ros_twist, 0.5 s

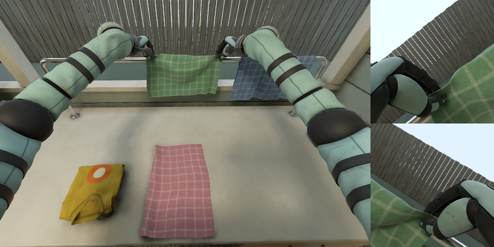R 780 -137 1157, 45 38 -81, 86 6 50, 2, tips 14 34 103, 18 47 104, 3 51 105. L 777 135 1157, 48 -24 -85, -86 6 -50, 1, tips 14 -33 103, 17 -46 104, 3 -48 106. Base. Head 0 36. Camera 148 0 1375, 73 0 -68, 0 -100 0

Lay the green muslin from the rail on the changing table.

right_twist: {linear: {x: -0.004, y: -0.003, z: 0.007}, angular: {x: 0.00, y: 0.00, z: 0.00}}
right_gripper: {position: 0.000}
right_thumb: {thumb_x: -0.001, thumb_y: 0.002, thumb_z: -0.001}
right_index: {index_x: 0.000, index_y: -0.004, index_z: 0.000}
right_middle: {middle_x: 0.000, middle_y: -0.004, middle_z: -0.001}
left_twist: {linear: {x: -0.005, y: 0.002, z: 0.010}, angular: {x: 0.00, y: 0.00, z: 0.00}}
left_gripper: {position: 0.000}
left_thumb: {thumb_x: 0.000, thumb_y: 0.000, thumb_z: 0.000}
left_index: {index_x: 0.000, index_y: 0.000, index_z: 0.000}
left_middle: {middle_x: 0.000, middle_y: 0.000, middle_z: 0.000}
cmd_vel: {linear: {x: 0.000, y: 0.000}, angular: {z: 0.000}}
head: {pan: 0.00, tilt: 0.00}
